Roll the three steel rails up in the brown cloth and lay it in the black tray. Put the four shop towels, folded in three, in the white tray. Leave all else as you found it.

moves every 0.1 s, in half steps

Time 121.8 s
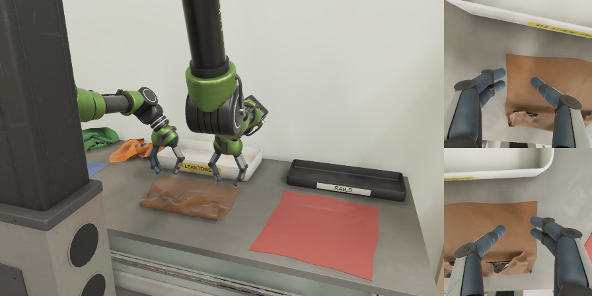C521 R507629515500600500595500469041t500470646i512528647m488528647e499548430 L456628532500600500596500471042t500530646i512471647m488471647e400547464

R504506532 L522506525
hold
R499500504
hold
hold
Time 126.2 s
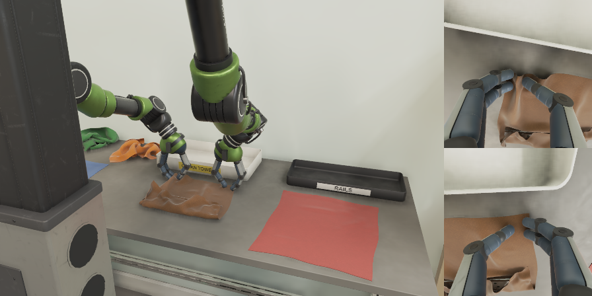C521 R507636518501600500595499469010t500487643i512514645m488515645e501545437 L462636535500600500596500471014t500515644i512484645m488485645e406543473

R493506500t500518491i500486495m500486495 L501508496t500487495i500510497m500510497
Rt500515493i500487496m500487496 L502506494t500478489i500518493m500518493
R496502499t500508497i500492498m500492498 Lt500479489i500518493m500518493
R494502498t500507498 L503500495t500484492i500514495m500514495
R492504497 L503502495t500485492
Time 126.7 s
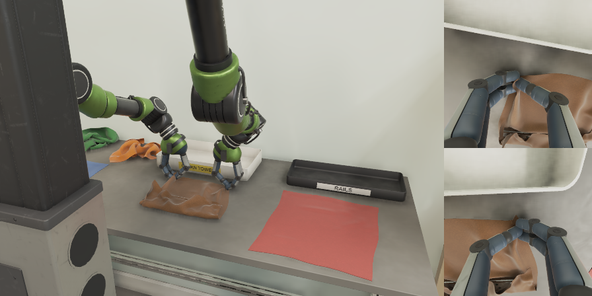C521 R506637519501600500595499469000t500498639i512505642m488505642e501545437 L462637535500600500596500471000t500504639i512494642m488494642e406543472

Lt500484491i500514494m500514494
R494506498t500509496i500490497m500491497 L502506497t500483490i500515493m500515493
R494506498t500512493i500488495m500489495 L502506497
R494506498t500515491i500486494m500487494 L503506495
R494506498t500516490i500485493m500486493 L503504495
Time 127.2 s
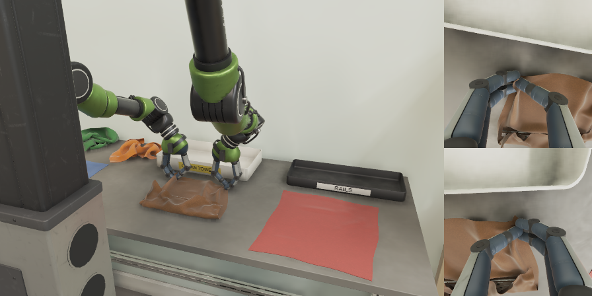C521 R505637519501600500595499469000t500499640i512505643m488504643e500545437 L463637535500600500596500471000t500504640i512494643m488494643e407543473

R494506498t500516490i500484493 L503504495
R494506498t500516490m500486493 L502506497
hold
Rm500485493
Rt500517490
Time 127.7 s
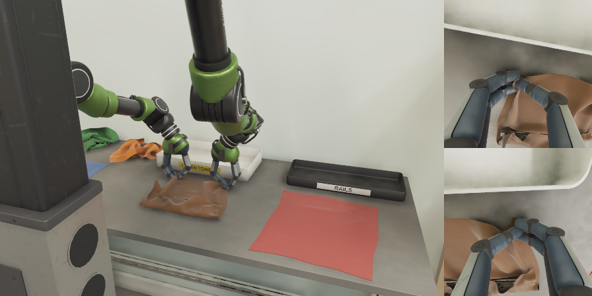C521 R505637519501600500595499469000t500499639i512504643m488503643e500545438 L464637535500600500596500471000t500504640i512495643m488494643e407543473

hold
hold
R498498496503500499500i500484492 L498498496501500498500
R499488494506500499500 L496488495504500498500
R500478493509500497500t500517489 L496478492508500496500
R500468493512500496500m500485492 L494468491511500495500t500482490
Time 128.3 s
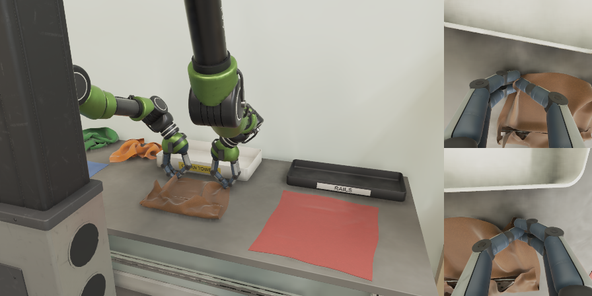C521 R505635519501600503595500469000t500501639i512503643m488503643e499546435 L464635535501600502596500471000t500504640i512495643m488495643e406544471

R500462490512498496500t500516490i500485492 L494462488513500495500m500515493
R497460486515498496500 L492460487513500495500i500515493
R497456486515500496500 L490458486516500494500
R499456484516500494500 L490456486516500494500t500482489m500516492
R497452483516500494500i500484492 L490452483516500494500i500516492
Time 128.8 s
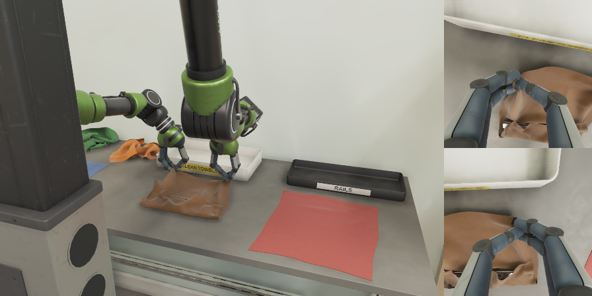C521 R504627517504599513595500469000t500501639i512503643m488502643e497549425 L462627532505599512596499471000t500504640i512495643m488495643e400548461

R496452478516500494500 L486450481516500494500
R494450474516500494500 L487450476516500494500
R492450470517500493500 L485450473517500493500
R491450467517500493500m500485492 L486450471517500493500
R490452466517500493500 L484452470517500493500
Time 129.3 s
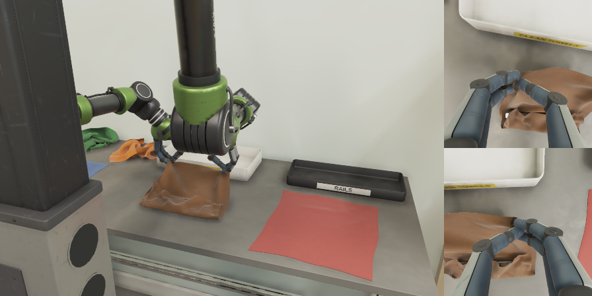C521 R503618512509597524595499469000t500501639i512502643m488502643e493552412 L460618528509597523596498471000t500504640i512495643m488495643e393551449

R488454465517500493500 L484454467516500494500
R486456464517500493500t500517489 L483456464516500494500
R486458461516500494500 L485458463516500494500
R485462458516500494500 L484462460517500493500
R485466458516500494500 L485466458517500493500
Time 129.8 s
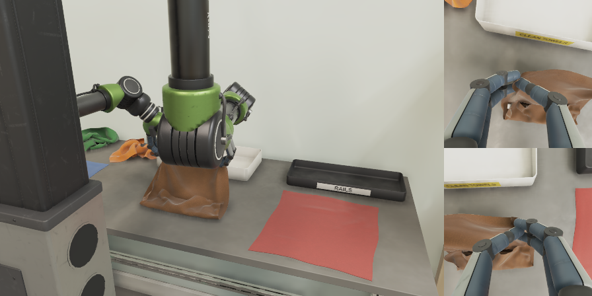C521 R501610506512594533595499469000t500501639i512502643m488502643e490552399 L458610523513594533595497470000t500504640i512495643m488495643e386552438

R485470458516500494500 L484468457516500494500
R484472460516500494500 L484470460516500494500
R484474460516500494500 L484474460516500494500
R484478460513500495500 L485478463515500496500
R486480461513500495500 L485480463513500495500
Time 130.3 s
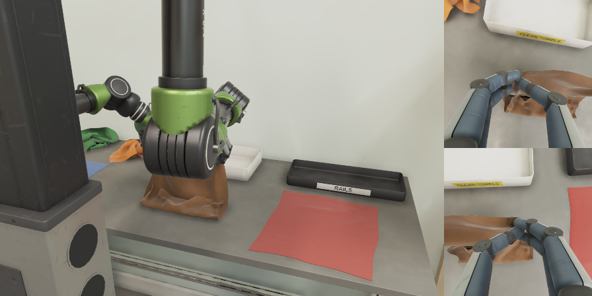C521 R498604498516589543595498469000t500502639i512502643m488502643e486551385 L454605515516589543595497470000t500504640i512495643m488495644e378551427

R486484464513500495500 L486482464512500496500
R488486468512500496500 L487484466511500495500
R492490477 L490490476
R495494487504500498500
hold
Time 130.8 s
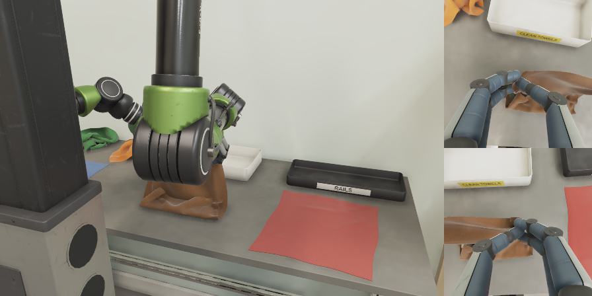C521 R497602493518585549595498469000t500502639i512502643m488502643e485549377 L453602510518586548595497470000t500504640i512495643m488495644e373550421

R499500497 L499498497
hold
hold
hold
hold
L499500497
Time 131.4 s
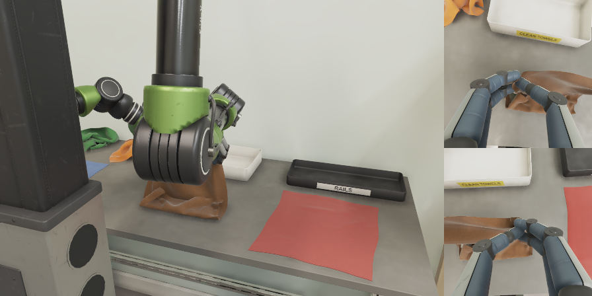C521 R497602493518585549595498469000t500502639i512502643m488502643e485549377 L453602510518586548595497470000t500504640i512495643m488495644e372550420

R498500496
hold
hold
hold
R496498492 L498498489503500499500
R491496484503500499500 L495496482
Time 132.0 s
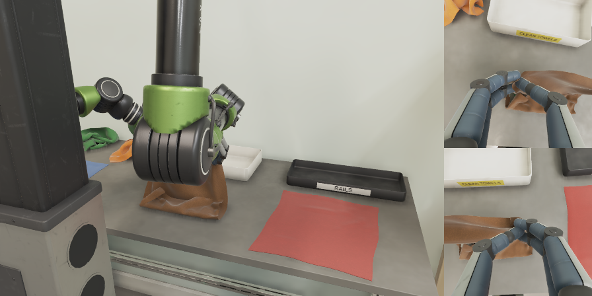C521 R496602493518585549595498469000t500502639i512502643m488502643e485548376 L453602509518586548595497470000t500504640i512495643m488495644e372550420

R487496476 L492496473
R485496473 L492494470503500499500
R484496470503500499500 L490496466504500498500
R484498467504500498500 L488498465506500499500
R483500464 L489498463
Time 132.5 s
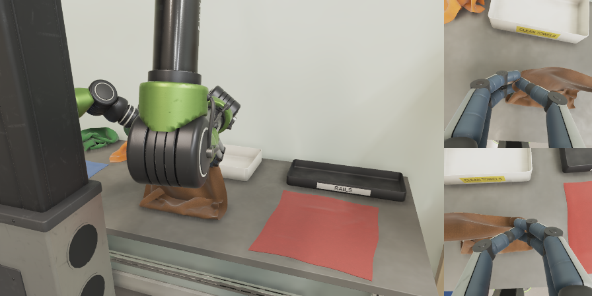C521 R494602487519584550595498469000t500502639i512502643m488502643e484547370 L451602504519584551595497470000t500504640i512495643m488495644e368548417

R485500463 L487500462
R484502460503500499500 L487502459503500499500
R484506457 L484506457
R483510454503500499500 L484508457504500498500
R483512454 L483512454
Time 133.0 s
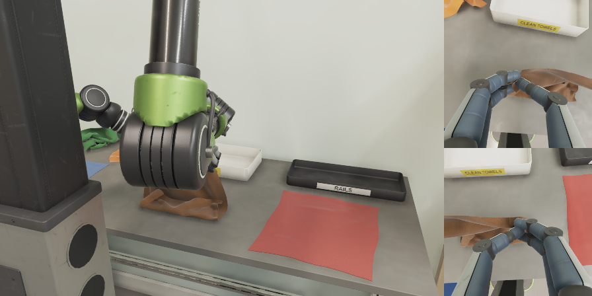C521 R491603480519583552595498469000t500502639i512502643m488502643e484543362 L448603496519583552595497470000t500504640i512495643m488495644e361545413

R483514454503500499500 L483514454
R483516454 L481516453
R483520454 L481518453
R483522454 L481522453
R483526454 L483526454
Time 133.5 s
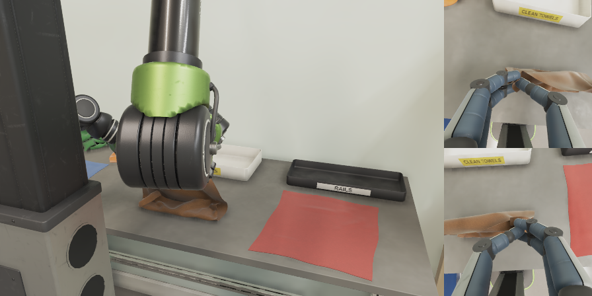C521 R488606471519583552595498469000t500502639i512502643m488502643e486539354 L445606487520583553595497470000t500504640i512495643m488495644e353542410

R484530457 L482528456
R484532457 L484532457
R486534461 L484534460
R486536464 L486536464
R488540465 L487540466
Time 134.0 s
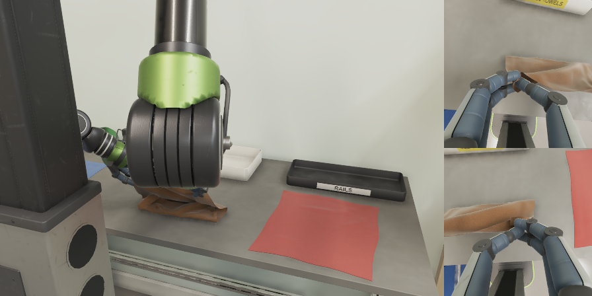C521 R485612464519583553595498468000t500502639i512502643m488502643e490535348 L442612480520583553595497470000t500504640i512495643m488495644e346539412

R488542468497500501500 L488542468497500501500
R489544470 L489542470
R491544474 L491544474
R492544477 L492544477
R494542481 L493542483
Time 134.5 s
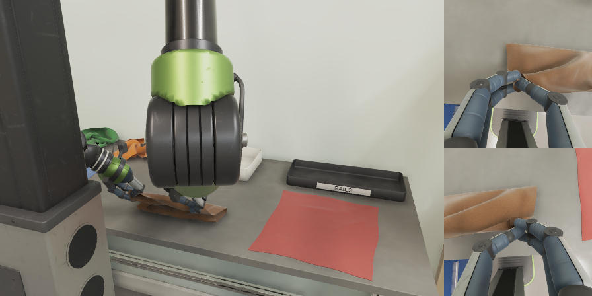C521 R483621458519584552595498468000t500502639i512502643m488502643e494535347 L440621474519583552595497470000t500504640i512495643m488495644e342539416

R493542485 L494540484
R495540489 L496540488
R497538491 L497538491
R498536492 L496538492
R499534494 L497534493
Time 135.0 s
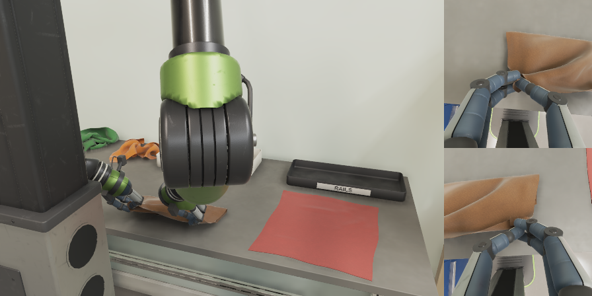C521 R482629456519584551595498468000t500502639i512502643m488502643e497536349 L439629472519583552595497470000t500504640i512495643m488495644e343540420

R498532496 L499532494
R498530496 L498530496499500502500
hold
R499512497
R500504500
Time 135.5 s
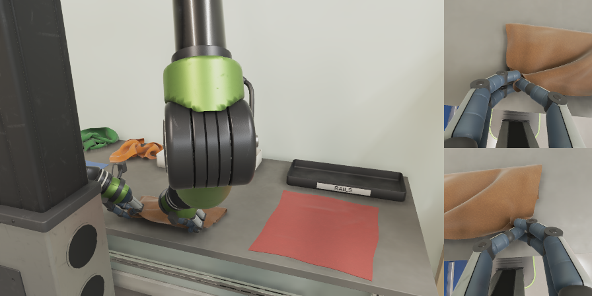C521 R482633455519584551595498468000t500502639i512502643m488502643e498537351 L439633471519584551595497470000t500504640i512495643m488495644e344541421

L500502500
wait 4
R501500503
L502500501
hold
hold
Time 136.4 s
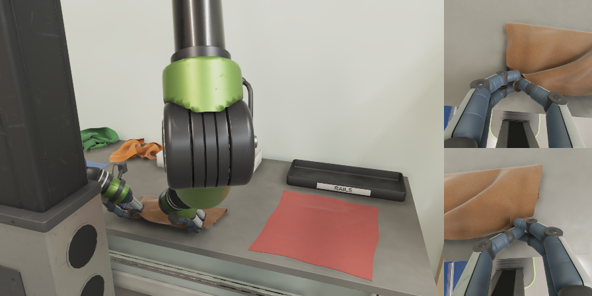C521 R482633456519584552595498468000t500502639i512502643m488502643e498537351 L439633471519584551595497470000t500504640i512495643m488495644e344541421

hold
Rt500516490 Lt500483490i500514493m500515492
Rt500510495i500490495m500490496 L499500502t500485492i500513494m500513493
Rt500496502i500501500m500501501 Lt500486493i500512495m500512494
R503500499t500486505i500509503m500509503 L497500501t500491496i500507497m500508496
Rt500486505i500509503m500509503 Lt500503502i500498501m500498501
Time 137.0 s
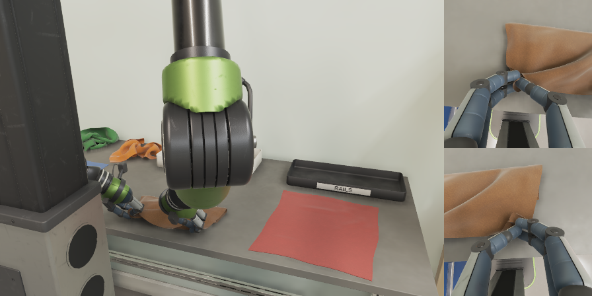C521 R482633456519584552595498469000t500494643i512507645m488507645e497537351 L439633472519584551595497470000t500504641i512495644m488494644e345541421

R503500499t500486504i500510502m500510502 L496500499t500511505i500491503m500492503
R503500499t500493502 L496500502t500514505i500489503m500489503
R506500499t500494501i500506500m500506500 L494500501t500513503i500489502m500489502
R507500497 L494500501t500506501i500495501m500494501
R507500497t500496500i500505500m500505500 L493500503t500504500i500496500m500496500
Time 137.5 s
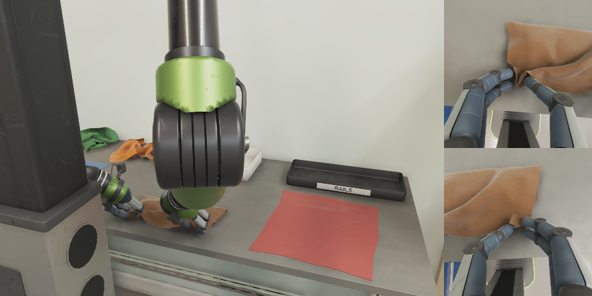C521 R483633455519584551595498468017t500482646i512516646m488517647e495537351 L438633472519584551595497470019t500519646i512483647m488483647e344541420

R507498497t500497500 L493500503t500503500i500496500m500496500
R507498497t500496500i500505500m500504500 L493498503t500503500i500496500
R508498498t500496500m500503500 L493498503t500503500i500497500m500497500
R508500498t500496500i500504500m500504500 L493498503t500504500i500496500m500496500
R508500498t500497500i500503500m500504500 L491500503
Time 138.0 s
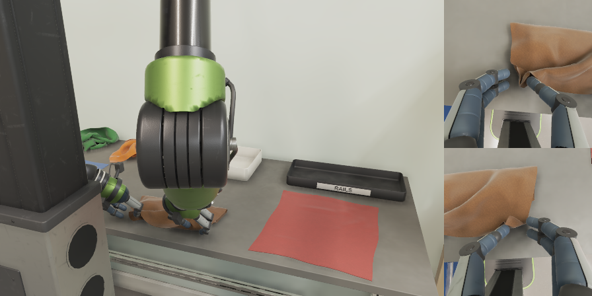C521 R484633455519584552595498468028t500476646i512522646m488522647e492537350 L437633472519584551595497470029t500524646i512478647m488478647e344540418

R509500497t500496500i500504500m500505500 L491500503t500504500i500496500m500496500
R509498497497500501500i500504500 L491500503i500497500
R511496495496500502500t500495500i500505500m500504500 L489498502497500501500t500503500i500496500m500496500
R513494495491500503500m500503500 L487494501493500503500t500503500
R514490490489500505500t500495500i500504500m500504500 L484490499491500503500t500503500i500496500m500496500
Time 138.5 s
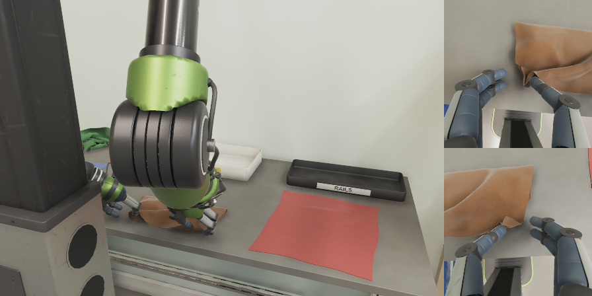C521 R486633454518585549595498469040t500471646i512528646m488528647e485536350 L435633473518585550595497470039t500529646i512473647m488473647e345540415

R516488487488500504500i500503500m500504500 L482486495488500504500t500503500
R517484483488500504500t500496500i500505500m500505500 L479484495487500505500t500503500i500497500m500497500
R519482484488500504500 L479482495487500505500t500503500i500497500m500497500
R519480484487500505500t500496500i500505500m500505500 L477480498487500505500t500503500i500497500m500497500
R518480488487500505500 L476480500487500505500t500503500i500497500m500497500
